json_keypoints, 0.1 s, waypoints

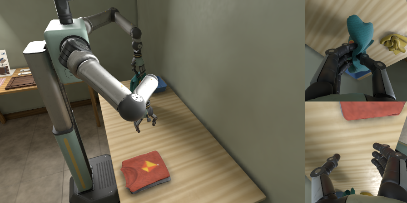R 364 -274 176, 1 0 -100, -100 0 -1, 82, tips 0 -51 145, 23 49 146, 0 49 146, -23 49 147. L 460 187 285, 0 -1 -100, -69 72 -1, 2, tips 0 7 143, 23 -6 144, 0 -13 147, -23 -5 145. Base. Camera 131 -1022 897, 28 77 -57, 94 -34 0
{"right": {"points": [362.6, -274.1, 295.8, 414.8, -273.7, 176.3, 312.6, -273.5, 175.4], "thumb": [0.0, -50.9, 144.5], "index": [23.0, 49.1, 146.3], "middle": [0.0, 49.0, 146.4], "ring": [-23.0, 48.7, 146.9]}, "left": {"points": [459.9, 188.4, 405.2, 452.8, 195.3, 285.1, 468.0, 179.5, 285.3], "thumb": [0.0, 7.0, 142.9], "index": [23.0, -6.0, 144.4], "middle": [0.0, -12.6, 146.8], "ring": [-23.0, -4.8, 144.5]}, "base": [0.0, 0.0, 0.000]}

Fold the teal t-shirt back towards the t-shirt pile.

{"right": {"points": [363.0, -274.8, 295.5, 415.0, -274.4, 176.0, 313.2, -274.1, 175.0], "thumb": [0.0, -50.4, 144.6], "index": [23.0, 49.1, 146.2], "middle": [0.0, 49.1, 146.8], "ring": [-23.0, 48.6, 147.2]}, "left": {"points": [460.2, 189.2, 404.9, 453.8, 195.5, 284.8, 467.7, 181.1, 285.0], "thumb": [0.0, 0.2, 139.5], "index": [23.0, -5.2, 144.4], "middle": [0.0, -3.7, 143.6], "ring": [-23.0, -3.9, 144.5]}, "base": [0.1, 0.7, 0.000]}
